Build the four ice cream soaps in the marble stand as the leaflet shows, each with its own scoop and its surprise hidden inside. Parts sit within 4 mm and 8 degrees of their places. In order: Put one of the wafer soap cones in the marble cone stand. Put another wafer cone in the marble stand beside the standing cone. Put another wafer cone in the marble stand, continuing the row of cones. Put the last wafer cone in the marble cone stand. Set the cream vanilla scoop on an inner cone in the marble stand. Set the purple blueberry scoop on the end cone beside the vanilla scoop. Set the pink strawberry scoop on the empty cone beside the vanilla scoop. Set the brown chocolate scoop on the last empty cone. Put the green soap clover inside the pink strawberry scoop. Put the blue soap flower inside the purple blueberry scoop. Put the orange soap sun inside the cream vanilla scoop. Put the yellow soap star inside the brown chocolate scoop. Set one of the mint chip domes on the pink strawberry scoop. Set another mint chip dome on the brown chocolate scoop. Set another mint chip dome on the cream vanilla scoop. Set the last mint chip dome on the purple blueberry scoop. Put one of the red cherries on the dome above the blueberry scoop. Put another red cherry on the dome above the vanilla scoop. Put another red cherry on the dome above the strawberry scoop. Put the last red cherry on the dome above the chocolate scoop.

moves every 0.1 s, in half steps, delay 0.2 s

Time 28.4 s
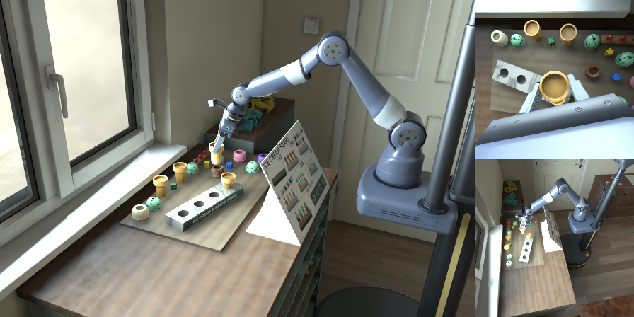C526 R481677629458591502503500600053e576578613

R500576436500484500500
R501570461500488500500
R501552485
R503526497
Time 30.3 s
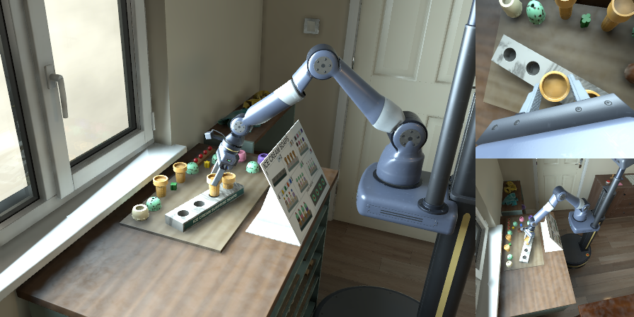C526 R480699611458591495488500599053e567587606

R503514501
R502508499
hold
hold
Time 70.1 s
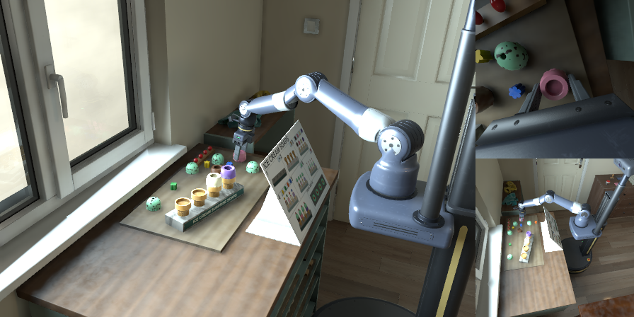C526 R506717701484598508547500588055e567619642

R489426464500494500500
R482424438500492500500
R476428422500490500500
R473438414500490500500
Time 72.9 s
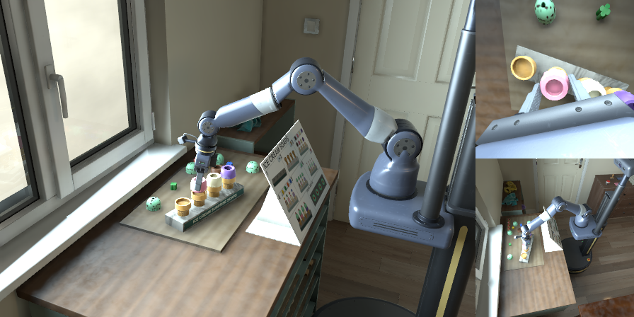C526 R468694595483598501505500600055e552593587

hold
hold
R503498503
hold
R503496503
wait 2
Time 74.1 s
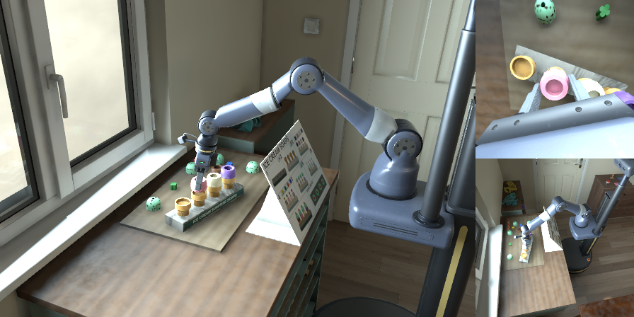C526 R468695596483599501504500600055e552593587

R502514499
R503508501
hold
hold
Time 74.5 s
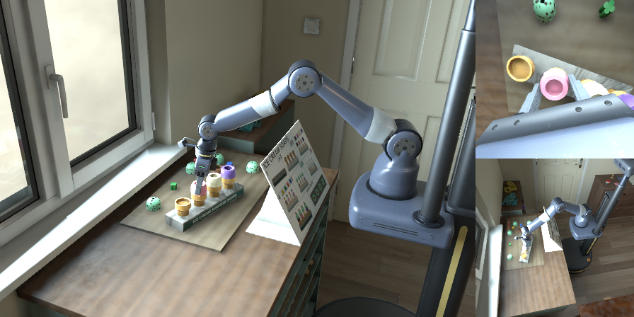C526 R468698596483598501504500600055e551595587

hold
R503498501500500500510
hold
hold
hold
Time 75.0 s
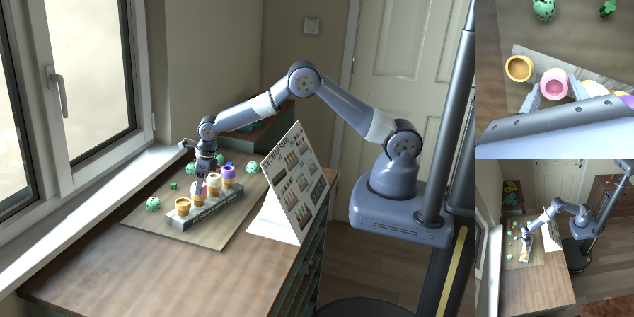C526 R468699596483598501504500600056e551596587

hold
hold
R503474501
R503450503
R507432519
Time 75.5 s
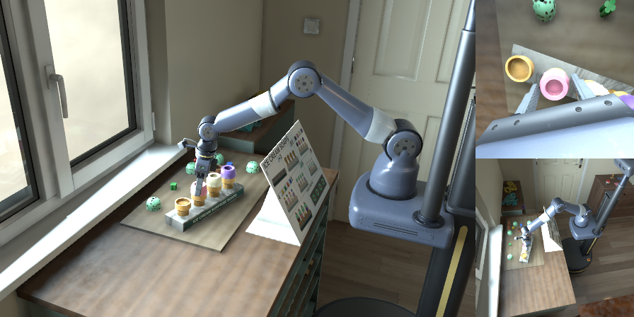C526 R468698596483599501504500600065e551596587

R510430539
R516450567
R519478587500500500503
R520500597
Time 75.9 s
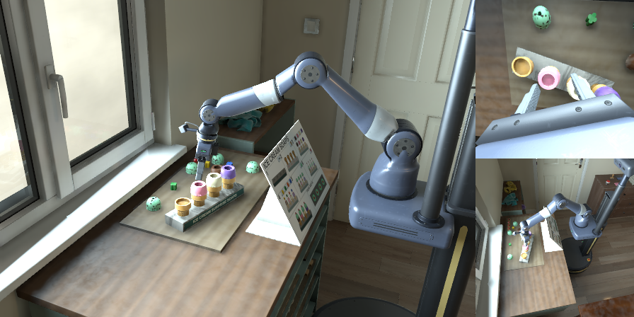C526 R469686600483598501504500600065e555589589

R520512595
R521520594
R522526596
R521532592
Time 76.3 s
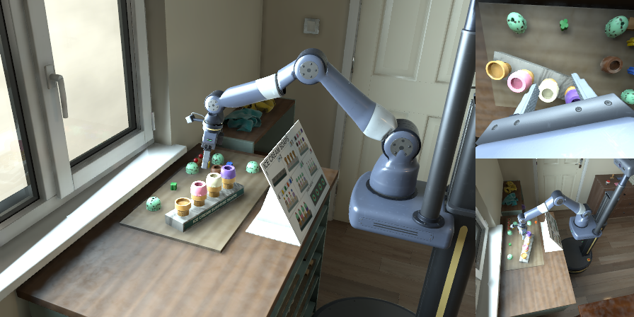C526 R474685622483598501504500600068e557589599

R518534591500502500503
R518536589
R519540589
R518544585
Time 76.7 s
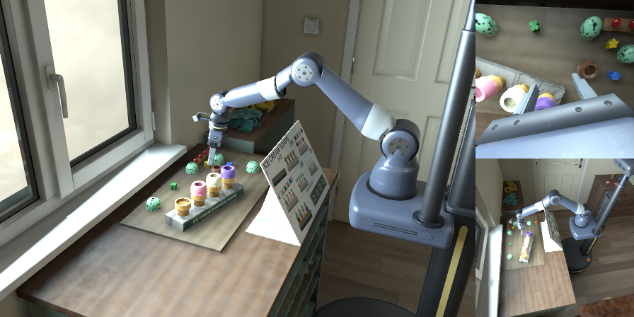C526 R478693643483599501505500600071e557594610

R516544579
R513540559
R509530535
R505516515
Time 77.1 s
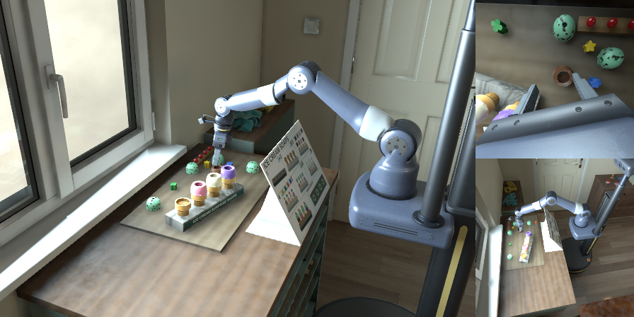C526 R482703661483599501505500600071e557604620

hold
hold
hold
hold
hold
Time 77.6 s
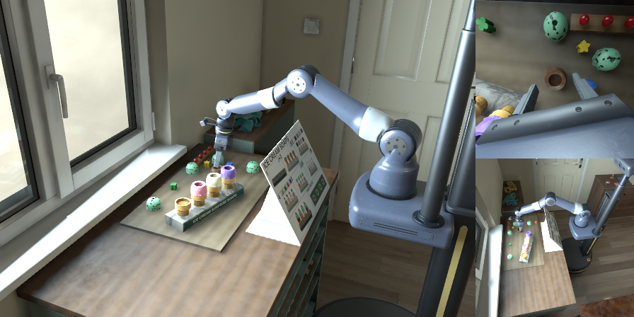C526 R482706664483599501505500600071e557608623

hold
R499498498
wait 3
R505516502
R505532502
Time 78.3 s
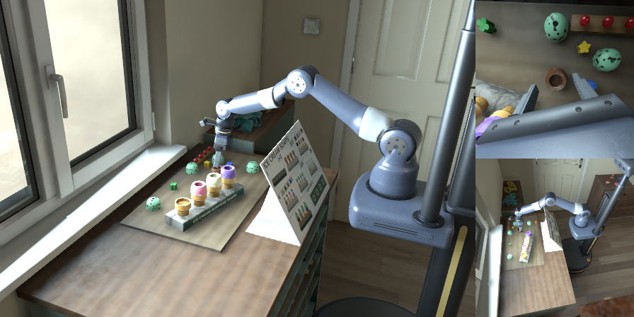C526 R482706664483599501505500600071e557608623

R505540502
R503538501
R502532499
R502522499
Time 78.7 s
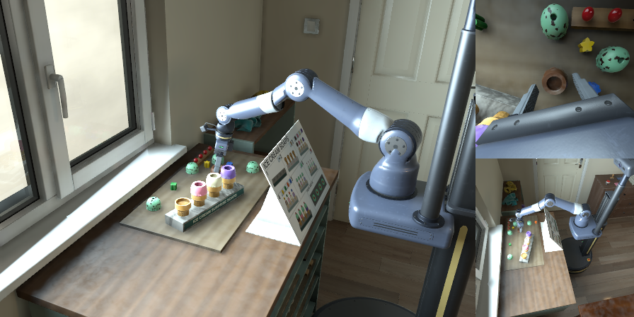C526 R483713664483599501505500600071e556611624

hold
hold
R502498499500500500481
hold
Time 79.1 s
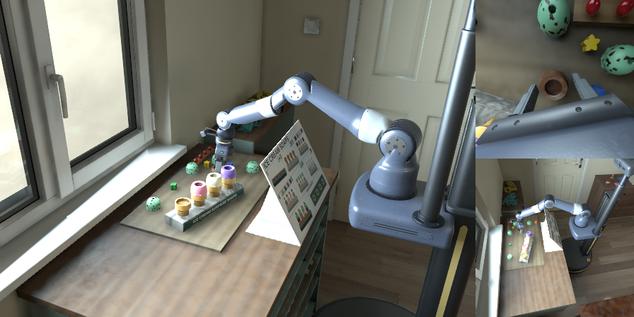C526 R483717664483598501505500600071e555615625

hold
hold
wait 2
R500472494500500500506
R498444484
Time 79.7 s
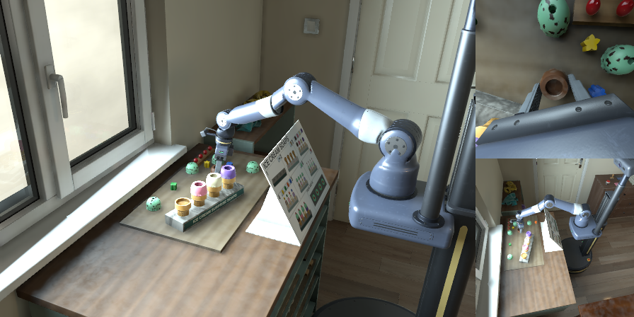C526 R483717664483599501505500600055e555615625

R490428461
R483424436
R477428419
R478438415
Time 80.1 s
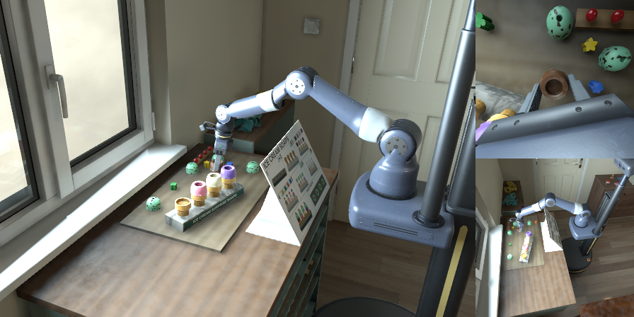C526 R481708660483598501505500600055e556608622

R476446409
R475452407
R473456403
R472462404
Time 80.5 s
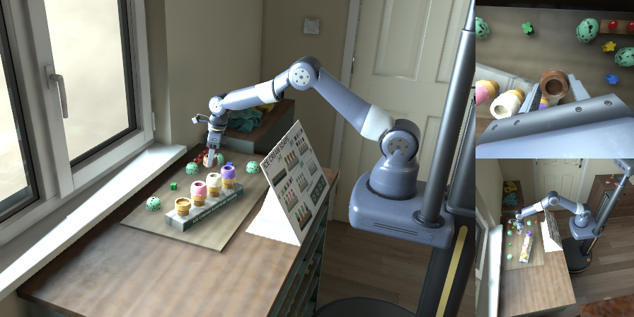C526 R476694642483599501505500600055e556597610

R472466404
R472468399
R472474400
R472482400
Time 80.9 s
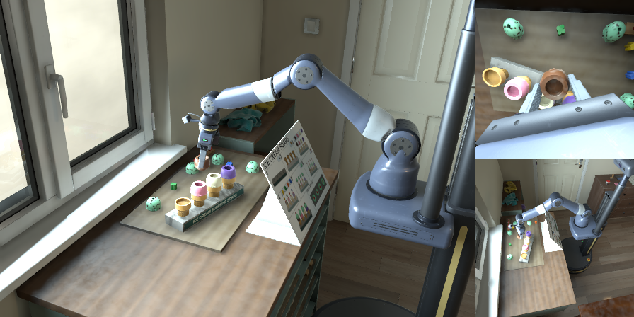C526 R470686623483599501505500600055e554593599

R470492398
R470504400
R473526408
R478544421
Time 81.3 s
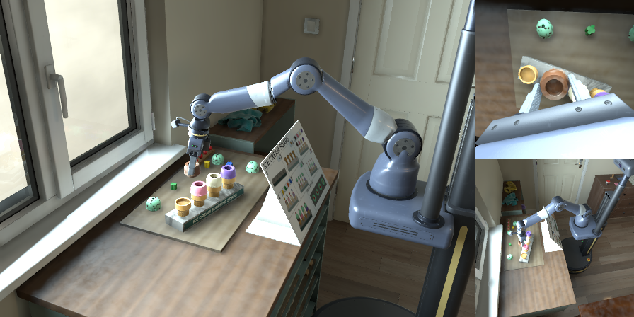C526 R462682597483599501505500600055e552594587

R488552449499498503500
R496546478
R501524496
R502504499
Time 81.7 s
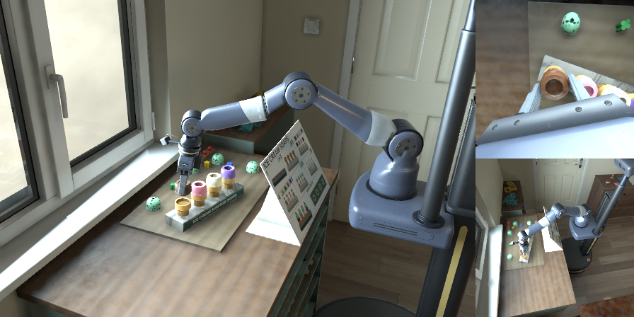C526 R457691580483599501505500600055e547603579

hold
R503498501
hold
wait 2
R503498503
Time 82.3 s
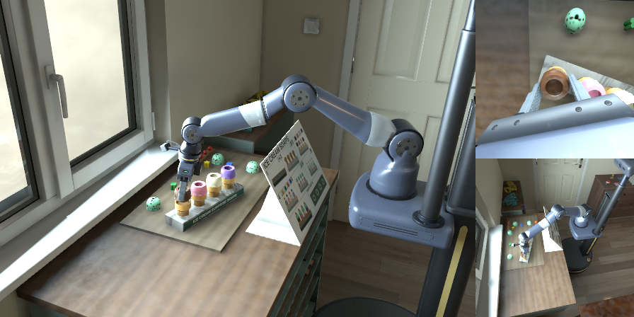C526 R456694580482598501504500600055e546604579

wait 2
R503496501
hold
R503500501
R502504499
R504510499
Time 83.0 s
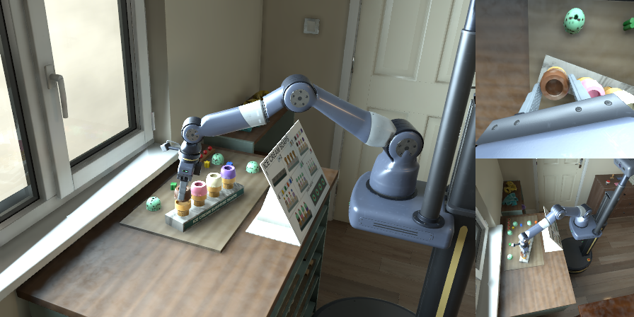C526 R456694580482598501504500600055e546604579

R504516499
R503516501
R503510501
R503504501
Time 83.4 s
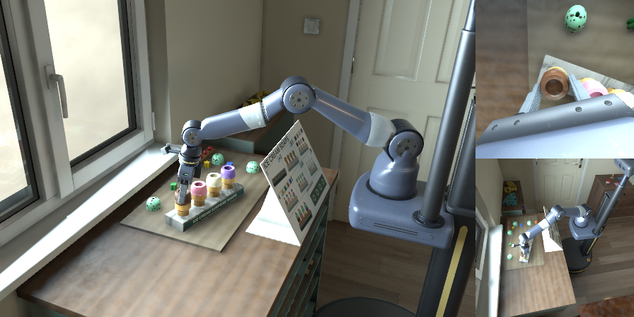C526 R457697580483598501504500600055e546605579

R503500501
hold
hold
R503498501500500500510
hold
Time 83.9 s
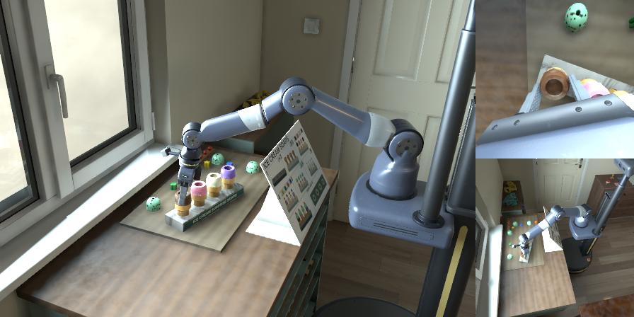C526 R456699580482598501504500600055e545606579

hold
hold
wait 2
R503472501
R501448504
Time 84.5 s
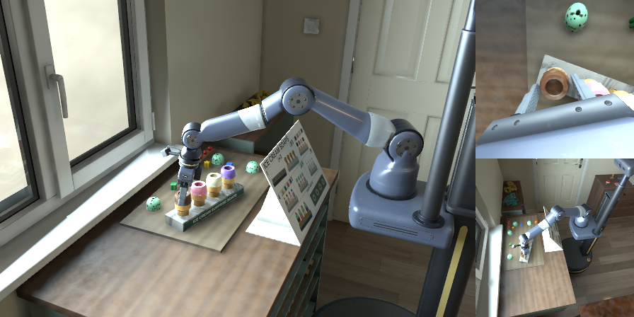C526 R456699580483598501504500600065e545606579

R495438521500500506500
R489446545500500511496
R482468573501500515500
R478492591500502519493
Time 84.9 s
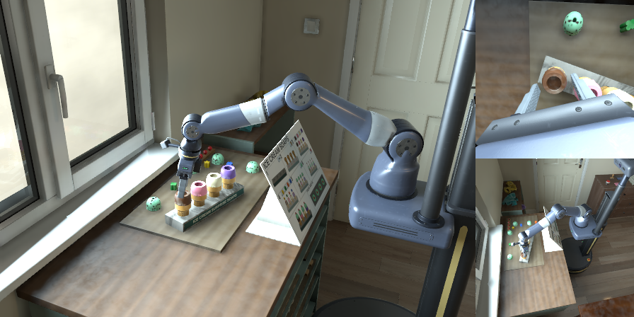C526 R456690581481598501504500600065e547602580

R473512597501500521500
R473520597501500521493
R475528594501500521500
R476532592501500521494
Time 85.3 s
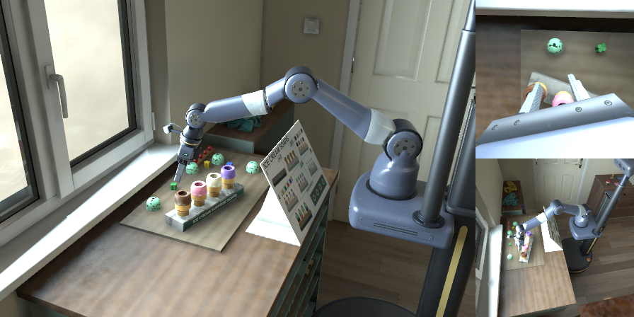C526 R451687600468595502505500600054e548601589

R475540590500500519500
R474544588500500519500
R477550583500500519500
R481552571502502516500
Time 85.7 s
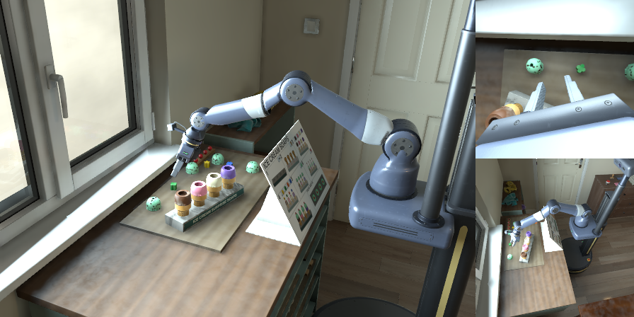C526 R445695620455589502504500600041e547608599

R487548552500502513500
R493538528501500508500
R498520511502500506500
hold
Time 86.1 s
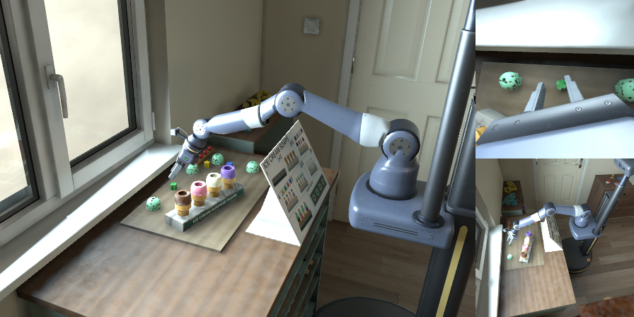C526 R440707635445583503505500600041e545621608

hold
hold
hold
hold
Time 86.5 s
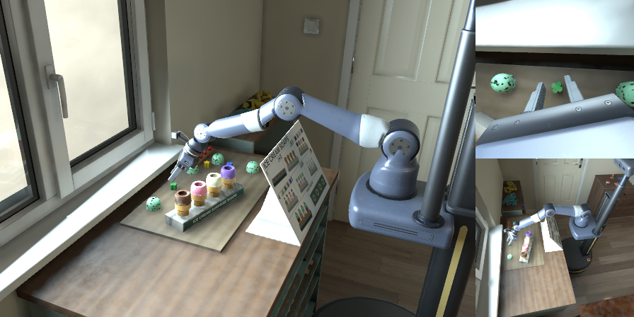C526 R440710637443582503505499600041e545623609

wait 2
R504516499
R504534499
R502536499
R503524501
R503512501
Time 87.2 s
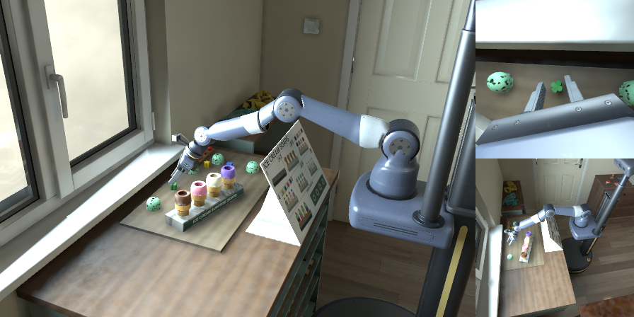C526 R440713636443582503505499600041e545625609

hold
hold
R502498499498500501478
hold
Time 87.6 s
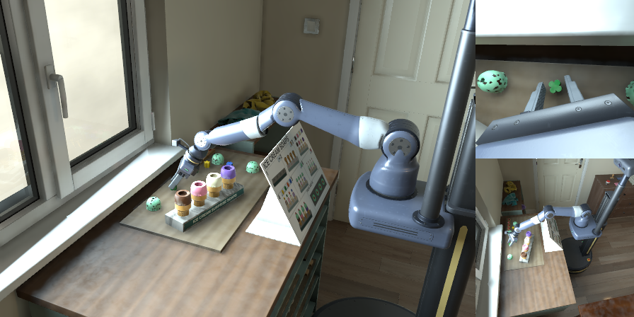C526 R440717637443582503505499600041e544628609

R503498501500500500500
hold
hold
hold
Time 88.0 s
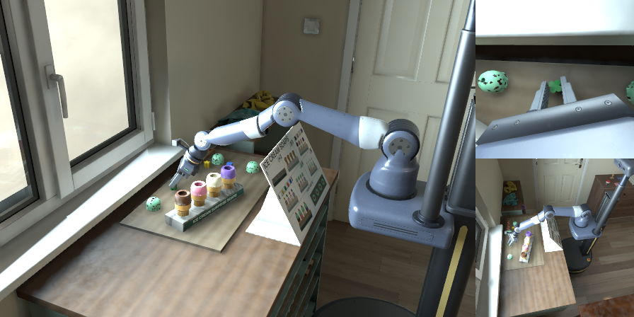C526 R440717637443582503505500600023e544628609

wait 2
R505468496
R509438490500498500500
R521418475500496500500
R534414458500494500500
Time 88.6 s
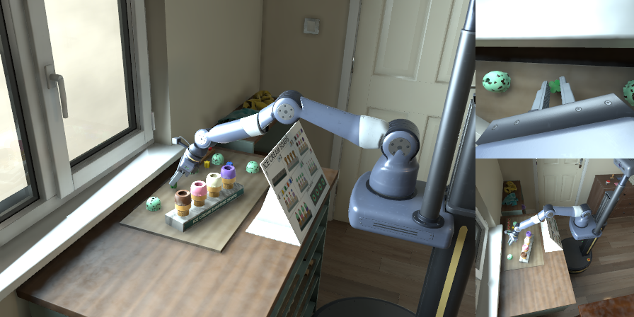C526 R440713636442582503505500600022e544626609

R543416442500494500500
R549426429499494498500
R555440423499492498500
R558446419500492500500
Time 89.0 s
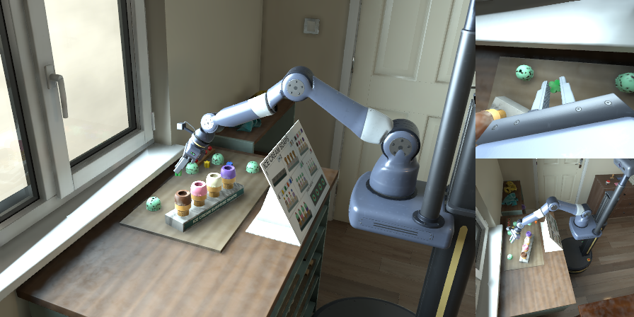C526 R447695626442582501501500600022e550605604

R559454417500492500500
R560464414499492498500
R557482422499494498500
R549496431498494501500
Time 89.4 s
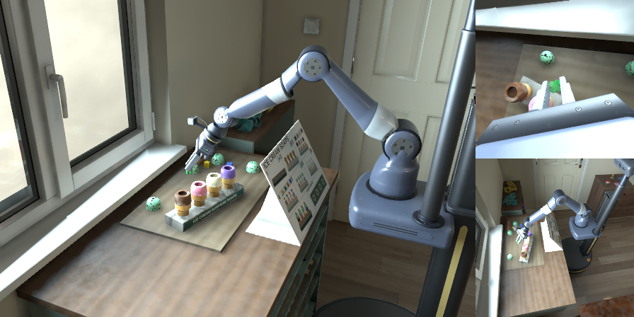C526 R459684608442582498495499600022e559586595

R530512459
R512520485
R504516499
hold
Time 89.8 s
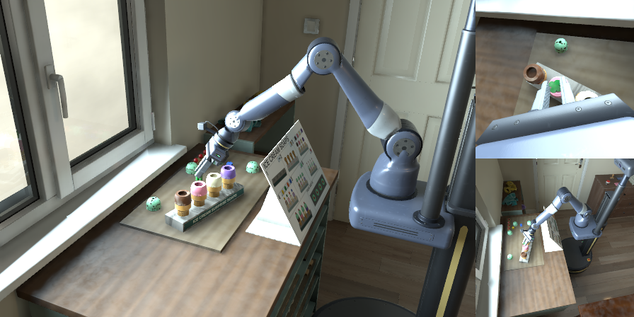C526 R467684595442582495492500600022e564578589

hold
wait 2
R501504502
R498510501
R498518501
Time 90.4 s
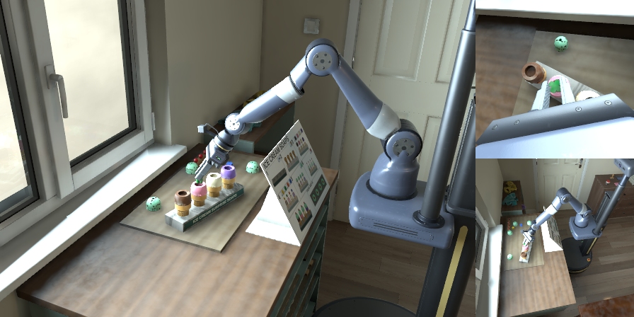C526 R467686595443582495492500600022e563579589

R501522502
R503518501
R503508501
hold
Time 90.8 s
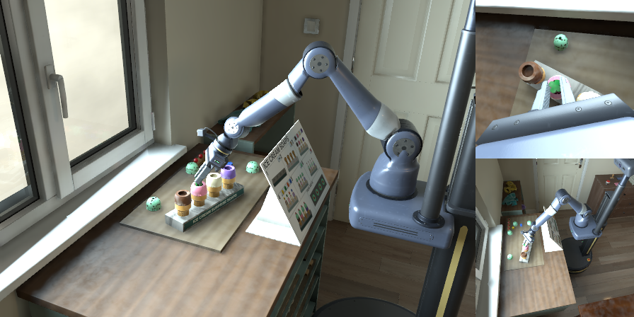C526 R467690595443582495492500600022e561582589

hold
hold
R502498499500500500514
hold
hold
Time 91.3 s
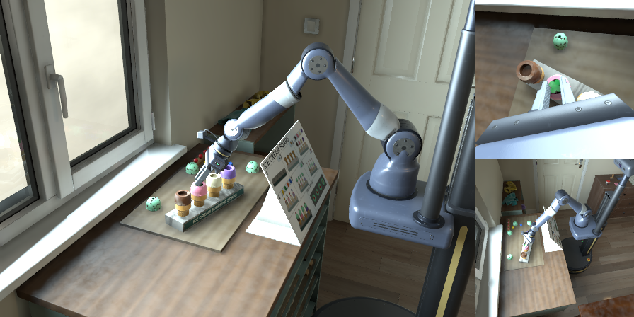C526 R467691595443582495492500600022e560582589

hold
hold
hold
R503476503500502500500
R506454511501504497500
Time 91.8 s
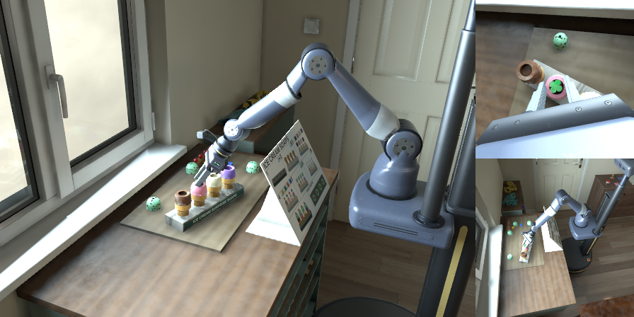C526 R467691595443582495492500600036e560582589

R514452539500512494500
R523466570500522487500
R528486590499528485500
R530502602498532484500
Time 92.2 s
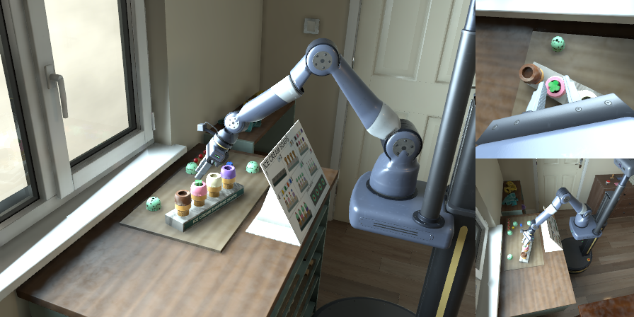C526 R468684599445583498496500600036e564579590

R531514604498532484500
R532520605498532484503
R533526603496532484500
R532528601496532484500
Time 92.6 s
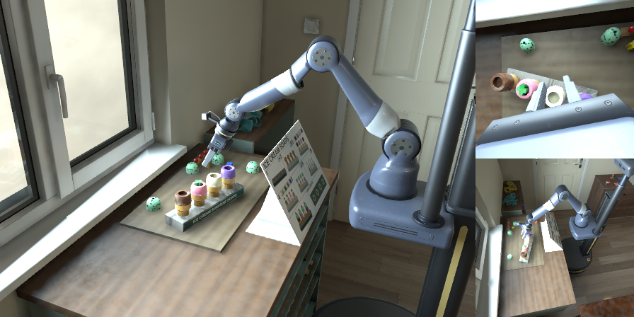C526 R474684620456589508519501598036e565579597

R534530598494532483500
R533532597495532485500
R530534595493532486500
R530536595493532486500
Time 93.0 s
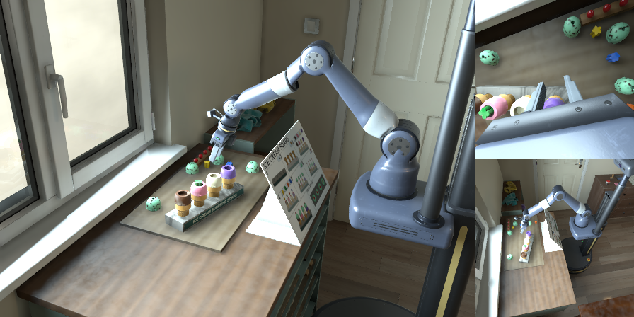C526 R480689640468594513539500592039e563585607

R530538595491532486500
R531538591491530488500
R530542589490530489500
R526544582490528491500
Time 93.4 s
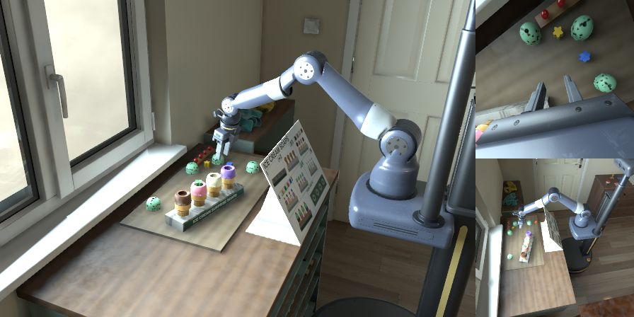C526 R488699663484598513563500578039e560597619

R521540563493522492500
R514532538496516495500
R506518517497508499500
R502504506
